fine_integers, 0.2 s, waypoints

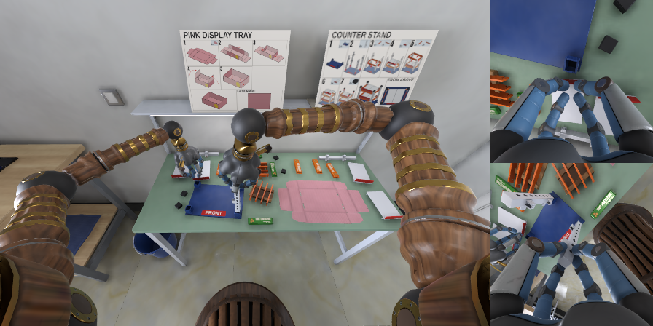R 485 32 270, 12 14 -98, -98 17 -10, 14, tips 0 -25 178, 15 0 178, 0 9 178, -18 0 178. L 710 275 68, -4 -16 -99, -78 62 -6, 20, tips 0 20 179, 19 0 179, 0 -20 179, -19 0 179. Base. Head 0 46. Camera 118 2 765, 69 0 -72, 0 -100 0
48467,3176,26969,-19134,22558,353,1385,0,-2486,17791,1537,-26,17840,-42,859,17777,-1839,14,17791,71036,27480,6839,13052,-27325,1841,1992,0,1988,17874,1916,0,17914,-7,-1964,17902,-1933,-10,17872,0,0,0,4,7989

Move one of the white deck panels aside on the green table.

48418,3159,26689,-19303,22536,349,0,0,-508,16624,-1164,-224,16044,50,-1651,15973,858,-162,16095,70671,27363,5814,13008,-27210,1709,1988,0,1921,17835,1919,-1,17946,-8,-1931,17940,-1923,-17,17911,11,49,-1,2,7991
